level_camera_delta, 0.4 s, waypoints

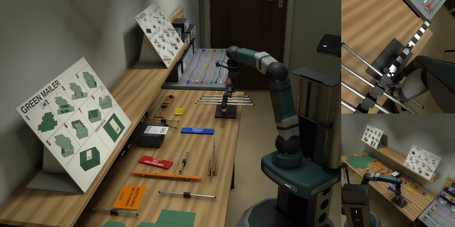R 276 891 1944, -15 79 -59, 21 61 76, 5, tips 16 32 124, 15 61 126, 6 44 65. Base. Camera 1025, -3 45 89, 100 7 0

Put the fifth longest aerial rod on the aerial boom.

R503482509500502500498t499501500i500500500m500499505
